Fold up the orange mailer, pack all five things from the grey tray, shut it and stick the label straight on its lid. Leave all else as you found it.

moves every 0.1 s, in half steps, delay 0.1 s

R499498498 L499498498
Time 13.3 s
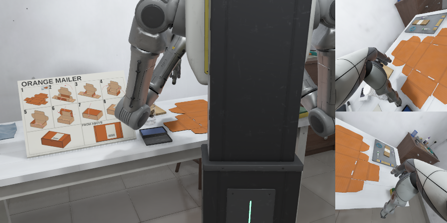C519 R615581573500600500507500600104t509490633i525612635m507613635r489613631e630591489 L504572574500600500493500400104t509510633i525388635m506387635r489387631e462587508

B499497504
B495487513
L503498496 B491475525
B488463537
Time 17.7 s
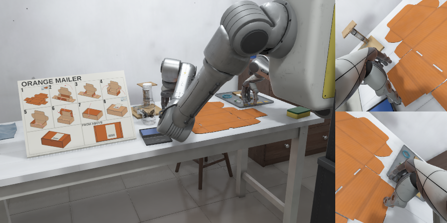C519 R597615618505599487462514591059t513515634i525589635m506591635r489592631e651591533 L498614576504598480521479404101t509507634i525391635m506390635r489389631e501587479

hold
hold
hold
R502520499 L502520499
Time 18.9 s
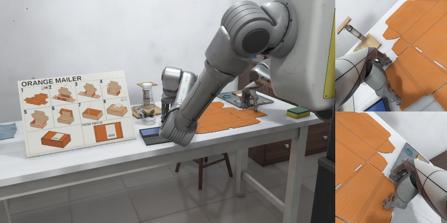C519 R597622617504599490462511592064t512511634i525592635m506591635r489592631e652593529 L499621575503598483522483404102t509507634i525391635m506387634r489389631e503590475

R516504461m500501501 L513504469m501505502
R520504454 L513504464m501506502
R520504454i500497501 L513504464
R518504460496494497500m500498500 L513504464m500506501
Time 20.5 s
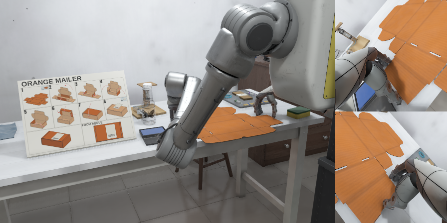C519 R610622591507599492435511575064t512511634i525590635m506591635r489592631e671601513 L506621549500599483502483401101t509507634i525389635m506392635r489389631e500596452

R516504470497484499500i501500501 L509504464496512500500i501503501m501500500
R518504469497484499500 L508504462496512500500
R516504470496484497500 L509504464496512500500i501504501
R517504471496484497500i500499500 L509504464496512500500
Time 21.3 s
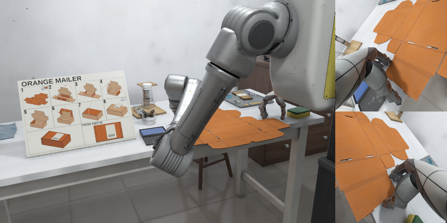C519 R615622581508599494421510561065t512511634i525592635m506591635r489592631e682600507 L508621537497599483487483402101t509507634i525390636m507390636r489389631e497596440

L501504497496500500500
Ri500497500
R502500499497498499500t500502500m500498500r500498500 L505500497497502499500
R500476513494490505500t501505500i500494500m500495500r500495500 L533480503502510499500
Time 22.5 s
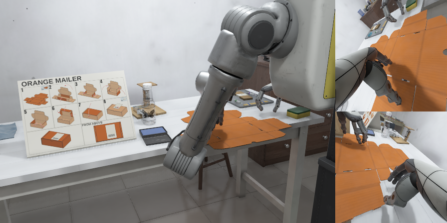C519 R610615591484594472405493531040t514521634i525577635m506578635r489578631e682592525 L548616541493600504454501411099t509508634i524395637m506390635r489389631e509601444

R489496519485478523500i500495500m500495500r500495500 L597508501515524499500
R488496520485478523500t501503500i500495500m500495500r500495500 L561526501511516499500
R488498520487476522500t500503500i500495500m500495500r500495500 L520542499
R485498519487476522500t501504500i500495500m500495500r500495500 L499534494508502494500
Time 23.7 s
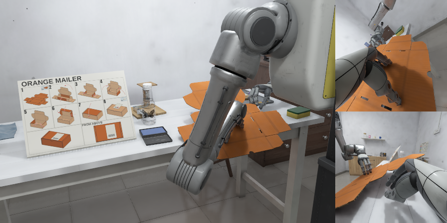C519 R602614601466568436412452496007t516535634i525558636m506558636r489559632e658569556 L562623540513593535439535429100t509508633i524395637m506390635r489389631e508601426

R420496466t501505500 L496506493513512491500r500501500
R401500458t501506500 L496504497508508494500
R397500460t501505500
R399498459t501505500
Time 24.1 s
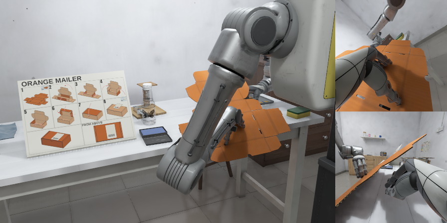C519 R583614593467569436412453495000t517542635i525555636m506555635r489556632e650575551 L562623539519590540437542435100t509508634i524395637m506390635r489388631e503598424

R407498462t500505498i499497498m500498499
R441498476t502518492i497489495m500495497 L500502504494494505500r499502501
Rt503523490i497486494m500493496 L499502507485488510500
R502498499t501513495i498492497m500497498 L500500509482486513500e541522528
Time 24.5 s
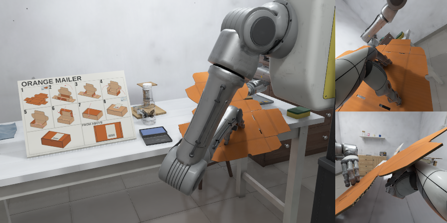C519 R569613588467569436412453496000t518546633i525555635m506553634r489556632e644577548 L562624539515592536439537430099t509508634i524395637m506390635r490388631e506600425

Rt501503499i499497499m500500501 L501500511480488514500r498503501e539518537
Rt500499500i499498500m500501501 L498500510479488515500e530514546
Ri500498499 L497502508477490516500
L498506510475490517500r498503501
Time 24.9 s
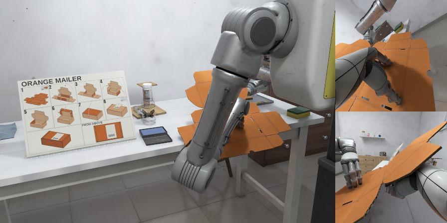C519 R570614588466569436412453496000t517544634i525555636m506554635r489556632e644578548 L562623540503597524441521422099t509508634i524395637m508390635r489389631e513603433

L498510510475492517500
L498514510473494518500r499501500
R501496497503500501500i500501500 L497518508473496518500m497500502r501498499
R505492488513498504500 L497516504483496515500i501494498
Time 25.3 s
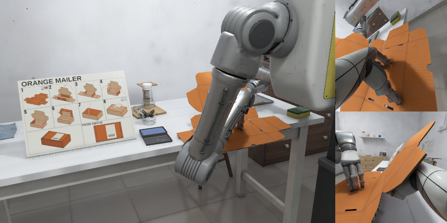C519 R570613588466569436412453496000t517542634i525552635m507554635r489556632e644578547 L562623542492599510442503419099t509508634i524395637m508390635r488391632e515603445

R509490478527496509500t502510497i499498499m500498499 L497518499493496513500m496499502
R512488470532494511500t504521492i498492496m500495497 L496520497497498513500i501493497
R511490468532494511500t506529487i497487493m499493496 L497520499497498513500i501492497
R510494470530494512500t507532483i496484491m499492495 L497520499496498513500i501492497
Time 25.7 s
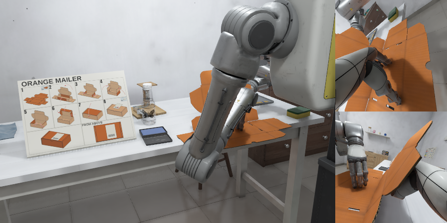C519 R571611584464578449415450484000t518544634i525552635m507552634r489556632e649583542 L562623541487599511442502418100t509507634i524394637m506389636r489390631e515604445

R511498472530494512500t505536481i495482490 L497520499496498513500i501492496m499501500
R511502472531496509500t505538478i493480488m499492495 Lt500496501i501495499m501500500
R511502468530498505500t505538477i493476486m499491495 L496520502493496508500t500491502i500499500m502501500
R512500458525502501500t505535478 Lt500487503i500503501m502502500
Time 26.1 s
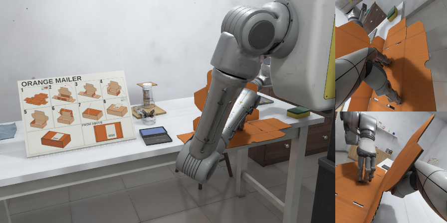C519 R573611579460585467419450469000t519551632i526557636m505546630r489555632e655590534 L562623541484598514442502419099t509506634i524392636m505389636r489390631e516604444

R514500453519506493500t504533479m500498499 Lt500489502
R516506452506508486500t504532479i493474486 Lt499490502m500502500
R514512457495508485500t504533478i493473486m500499499 Lt499490501i500504501
R509510473492506488500t506526484i494477489m501501501 Lt499491501
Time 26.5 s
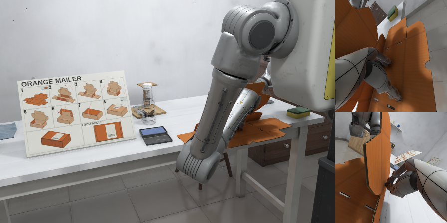C519 R577612570465591478414459469000t519552631i525557636m505543629r489555631e663597523 L562623541484598514442502418092t510500636i524392636m506391636r490391632e516604445

Rt504518489i496482492m501504502 Lt499492501i501504501
R501506488t502511493i498486494m501505503 Lt499493501i501504501
Rt501502497i499492497m501506503 Lt499494501i501503501
Rt499494501i500498500m501508505 Lt499495501
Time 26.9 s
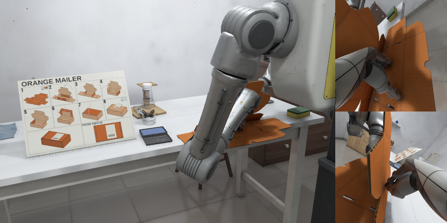C519 R577612569466591477413461472000t519550631i525557636m506545630r489556632e663597523 L562623541484598514442502419092t510500636i523392636m506391636r491393632e516604444

Rt499494501 Lt499496500i501503501
Ri501500500m500508504 Lt499495500
Rm500508504 Lt499495500
Rt499497500 Lt499495501
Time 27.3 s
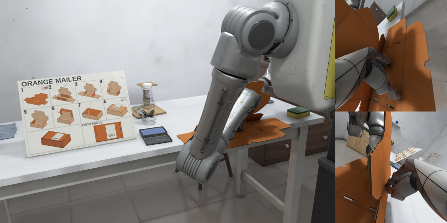C519 R577612569466591477413460472000t518546631i525556636m506547631r489556632e663597523 L562623541483598514442501419093t510500635i523392636m506391636r491393632e516604445

Lt499497501i501502501
Lt499499500i501501500m500499500
Lt499498500m500500499
Rt503514494i499491497m500496498 Lt499496500i501502501m500501500
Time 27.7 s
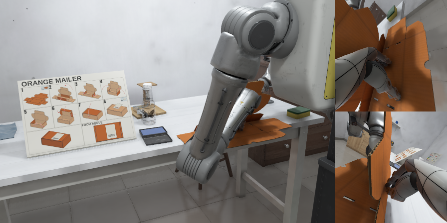C519 R577612569466591477413460472000t518543631i525556636m506554635r489556632e663597523 L563623541483598514442501418092t510500636i523393636m506391636r491393632e516604445

Rt506530485i497482491m499491495 Lt499496500
Rt507533482i496479489m499490494 Lt499498500i501501500m500500501
R500508500498496501500t505523488i499483492m500494497 Lt499501500i501501500m500499500
R490500525498492510500t503513493i504486495m501500501 Lt499502500i501500500
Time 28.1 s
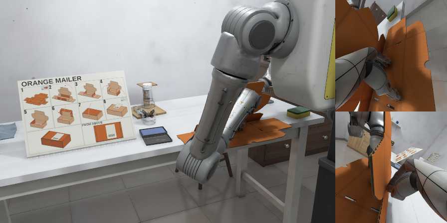C519 R577612569466591477413460471000t519551629i521559636m505546630r489555631e663597523 L563623541484598514442502418093t510501635i524392636m506391636r490391632e516604444

R482494549495490516500t505524485i499477489m501499499 Lt499503499i501499500m500499499
R482496558484492513500t507530481i495474486m500496497 Lt499503499m500499500
R483500551472496503500 Lt499503499
R487502540467502497500t506529482i494474486
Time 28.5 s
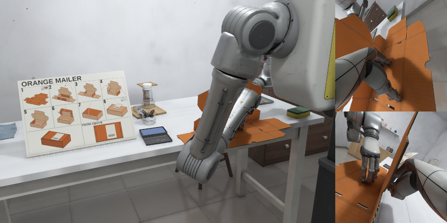C519 R573611578460586467418451470000t520554628i526558636m505545630r489555631e658592531 L562623541484598514442502418095t510502635i524392636m506390635r489390631e516604445

R489502535467504492500t506528483m500499500
R491504531468504489500i493473486 Lt499500500i501500500
R490508530468506489500t505521488i494476490m501503502 Lt499499500
R488514530468508489500t503513492i495481492m501505503 Lt499499500
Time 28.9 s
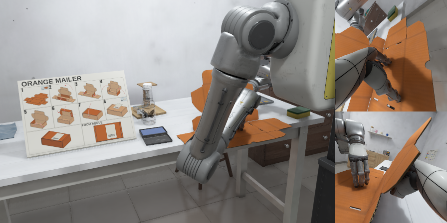C519 R571612585464575445414450487000t520556629i526560637m505543629r489555632e649583543 L562623541484598514442502418096t510503635i524391636m506390636r489390631e516604444

R490518534470506488500t501506496i497485495m501506504 Lt499499500m500501500
R512520541479504490500t500498499i499489497m501506503 Lt499499500
R535522543488504495500t498490502i500495499m501508504 Lt499500500
R559524533493506499500t498491502i500497499 Lt499501500m500499500
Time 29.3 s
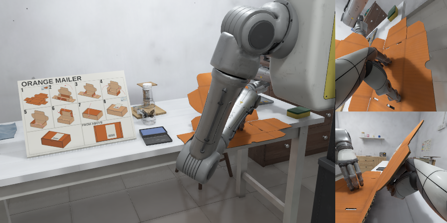C519 R573616593466566433412453498000t519550629i526558637m506546631r489555632e642571553 L562623541484598514443502418095t510502635i524391636m506391636r489390631e516604445

R572522518494508501500m500507504 Lt499502500i501500500
R582522508492510502500t499494501 Li500499500
R578520503492510502500 Lt499499500i500501500m500501500
R550514502495506503500i499499500m500504502 Lt499495501i500503501m500502500
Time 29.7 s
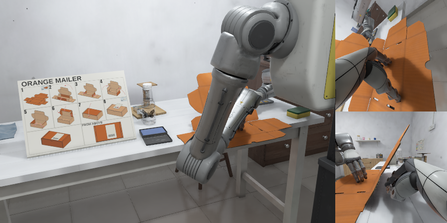C519 R587620595461562432412452506000t518546630i527557636m506551634r489555632e648571554 L562623541484598514443502418096t510503635i524392636m506390636r489390631e516604444

R515504499498502501500t498487502i500501500m500503501 Lt499492501i500504501m500503500
Rt499492502 Lt499493501i501503501
Ri499500500 Lt499494501m500501500
R500502500t500499501i499499500 Lt499497500i501503501m500499500
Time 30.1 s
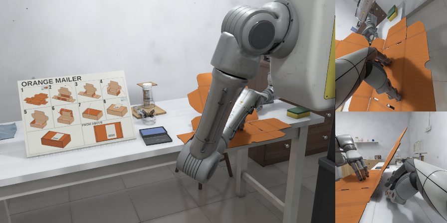C519 R591621595459561432413452509005t516535632i526557636m506555635r489557632e652573553 L562623541484598513443501418093t510501636i524391636m506393636r489390631e516604445

Rt500500501 Lt499499500i501502501
Rt500501501 Lt499500500i501501500m500498500
Ri500499500 Lt499502500i501500500
R503502492508500503500t500502501 Lt499502499m500498500
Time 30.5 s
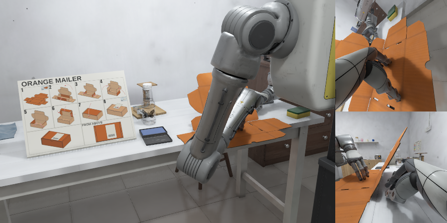C519 R591621595459561432413452508004t516535633i525556636m506555635r489558632e652572553 L562623542484598513443502418093t510502635i524392636m506393635r489390631e516604445

R508500485519502506500t500503501 Lt499501500
R512500478525502510500t500503501 Lt499497500i501501500m500501500
R512500478525500510500t501505500i500499499 Lt499490501i500505501m500503500
R506500486517500507500t501506500 Lt500482502i500510502m500505500
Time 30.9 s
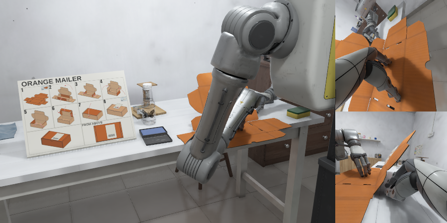C519 R593621592455569443416446500000t517539634i525554636m506555635r489556632e660582544 L563623542484598513443502418093t510501635i524393636m506392635r489390631e516604445

Rt501506500 Lt499482501
Rt501505500 Lt499488501i501506501m500501500
Rt501514495i498492497m500496498r500498499 Lt499494501i501503501m500498501
Rt504530485i495483492m500491495r500496498 Lt499498500i501501500m500497500
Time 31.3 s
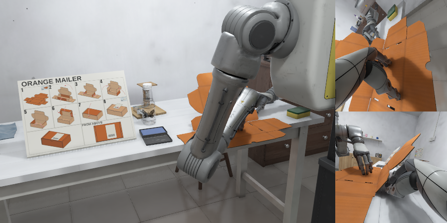C519 R593622592454570445417445499000t518545634i526555635m506555635r489555631e661583542 L563623542483598513443501418088t510499636i524394637m506394636r489390631e516604446

Rt503525488i496485493m500492496 Lt499501500i501500500m500497500
R497498499t501514494i495491496m500496498r500499500 Lt499503499i501499500
Rt500502499i495497499m500499500r500502501 Lt499504499m500498500
Rt499496501i498498500m500501501 Lt499502499
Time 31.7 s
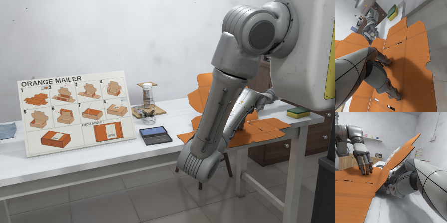C519 R593621592454570445417445499000t518549633i526556636m507552634r489553630e661583542 L563623542483598513443501418091t510499636i524393636m506391636r489390631e516604445

Rt499497500i499498499 Lt499502500
Ri499498499m499501500 Lt499501500
Lt499502500
Rt500499500e508494507 Lt499498500i501503501m500501500
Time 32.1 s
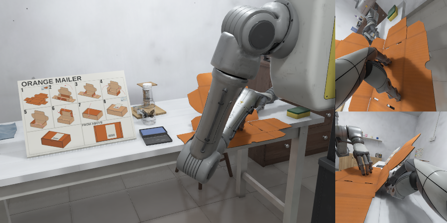C519 R593621592454570445417445499000t518546633i526556636m506553634r489554631e660583542 L562623542484598513443502418093t510501636i524392636m506391636r489390631e516604445

Re528484515 Lt499494501i501505501m500502500
R500498500e540476522 Lt499494501
Re539470525 Lt499496500i501504501
Re536466527 Lt499499500i501503501
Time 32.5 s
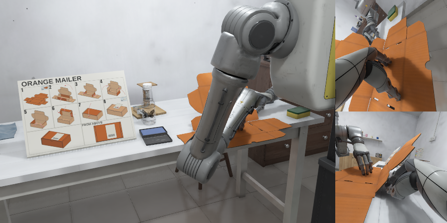C519 R593621592455570445416445499000t518545633i526556636m506553634r489554631e668579546 L562623542484598513443502418092t510500636i524391636m506393636r489390631e516604445

R500500500e532464529 Lt499501500i501502501m500499500
Re528462529 Lt499502499i501501500
Re522460529 Lt499503499i501500500m500498500
Re513470522
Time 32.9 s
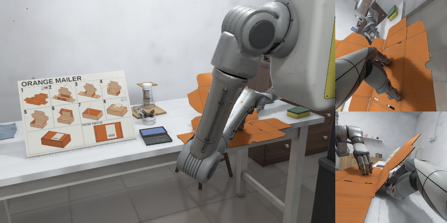C519 R593621592455570445416445499000t518545633i526556636m506553634r489554631e674571552 L563623542483598513443501418093t510502635i524393636m506393636r489390631e516604445

Lt499502500
Rt500501500 Lt499502500i501499500
hold
Lt499498500i501501500
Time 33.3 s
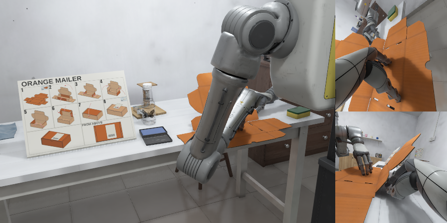C519 R593621592454570445417445499000t518545633i526556636m506553634r489554631e675569553 L562623542484598514443502418095t510503635i524392636m506391636r489390631e516604445

R501498497m501500500 Lt499493501i501504501m500502500
R512492483505500502500 Lt499492501i501505501
R522482464513500504500 Lt499495501i501504501m500501500
R526478453522500509500 Lt499498500i501503501
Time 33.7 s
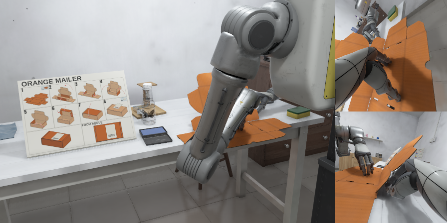C519 R594620589454571447417444497000t518545633i526556636m507553635r489554631e678570552 L562623542484598513443502418094t510502635i524391636m506392636r489390631e516604445

R519478453529500512500 Lt499500500i501502501m500499500
R505480453532498511500 Lt499502499i501501500
R495480451532498506500e556498469 Li501500500m500498500
R481480449527498495500 Li501500500
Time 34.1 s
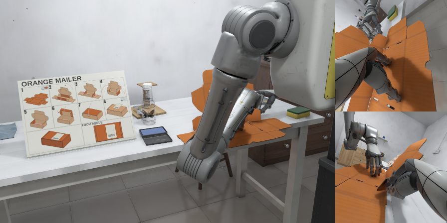C519 R597616580449578464421441484000t518545633i526555636m507554635r489554631e694572543 L562623542484598513443502418094t510503635i524392636m506393635r489390631e516604445

R468480449521496485500 Lt499501500i501499500
R456480453515496477500 Lt499502500
R451484460511496472500 Li501499500
R446492473506496468500 Lt499499500i501501500
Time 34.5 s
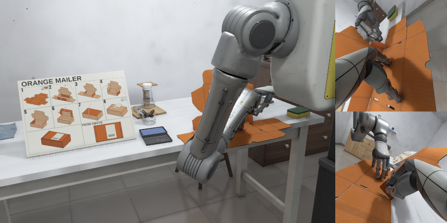C519 R590612570461589475414455474000t518545633i526556636m507553634r489553630e701568543 L562623542484598514443502418097t510504635i524391636m506391636r489390631e516604445

R443502489502494468500i499498499r500502501 Lt500494501i501503501m500502500
R445512506498496470500 Lt500490501i501505501m500503500
R452518515496496475500 Lt500492501
R471514513499498485500 Lt499496501i501504501m501500500
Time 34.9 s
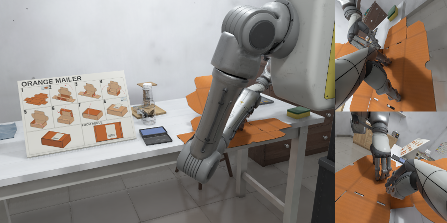C519 R579615569485595473407478470000t518545633i525556635m507554635r489554631e685562555 L562623542484598513443502418094t510501635i524391636m506393636r489390631e516604445

R489506505 Lt499499500i501503501m500499500
Lt499500500i501502501m500498500
Lt499502499i501501500
Lt499503499
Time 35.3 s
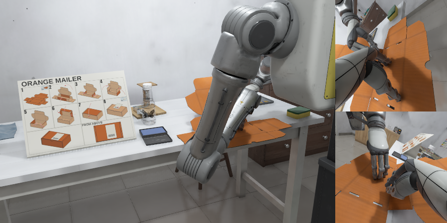C519 R577615570488596474407480470000t518545633i525556635m507554635r489554631e683562556 L562623542484598513443502418094t510502635i524391636m506392635r489390631e516604445

R498500501 Li501500500m500498500
hold
Lt499502500
Li501499500
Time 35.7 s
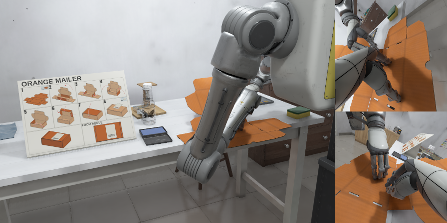C519 R577615570488596474407480470000t518545633i525556635m507554635r489554631e683562556 L562623542484598514443502418095t510503635i524392636m506391635r489390631e516604445

Lt499503499
Lt499500500i501501500
R502498499501500502500 Lt499495501i501504501m500502500
R515484495507500510500 Lt499495501i501504501
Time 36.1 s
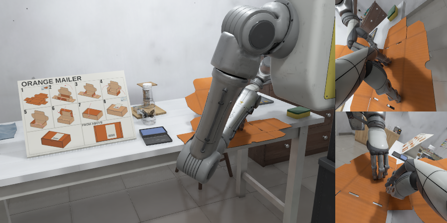C519 R577615570487596474407480470000t518545633i525556635m507554635r489554631e684562555 L562623542484598514443502418096t510503635i524390636m506391635r489390631e516604445

R534468492515502521500e567494477 Lt499497500i501503501m500501500
R547454503511504530500 Lt499499500i501502501
R554446522499504534500 Lt499501500m500499500
R562450525491510531500 Lt499502499i501501500
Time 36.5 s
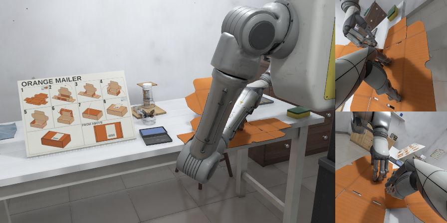C519 R585606571468593481412464471000t518545633i525556635m507554635r489554631e698561550 L562623542484598513443502418095t510503635i524391636m506392635r489390631e516604445

R566458516488516529500 Lm500498500
R546476506491512518500
R517492503 Lt499502500
Li501499500
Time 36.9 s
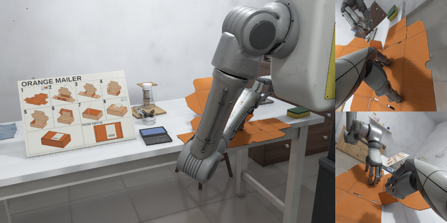C519 R595600573455587480415451480000t518545633i525556635m507554635r489555631e708561543 L563623542483598513443502418096t510504634i524392636m506392635r489390631e516604445

R497500499
hold
R503502492500502500500 L496518500t500496501i501502501m500501501
R515516459505510502500 L496504500t500493501i501505501m500502500
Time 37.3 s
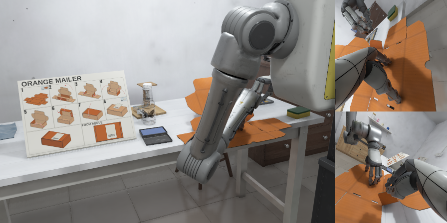C519 R595600573455587480415451480000t518545633i525556635m507554635r489555631e709562542 L562623542484598514443502418098t509505635i523390636m506390635r489390631e516604445

R527530421510518506500 L494492501492500506500t500492501
R534532402512524510500e579506408 L490490507490512503500t499493501m500502500
R530530400510526515500e573508400 L487492513490524498500t499509498i500498500m500498500
R522528410506526521500e557520395 L483494520490530494500
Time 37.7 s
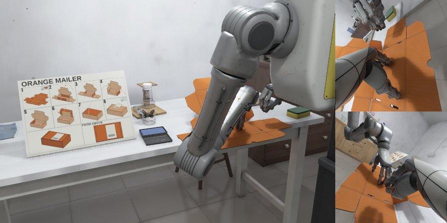C519 R601607556447584494416446490000t518545633i525556635m507554635r489555631e724563524 L561622543484598510435498424091t510499636i524393636m506392635r489390631e511602450

R517526422505526527500 L483496520489532492500
R516526429503526528500 L484496522491534491500
R515528427501524529500 L484496522491532491500
R515526427503524528500 L483496520491532491500
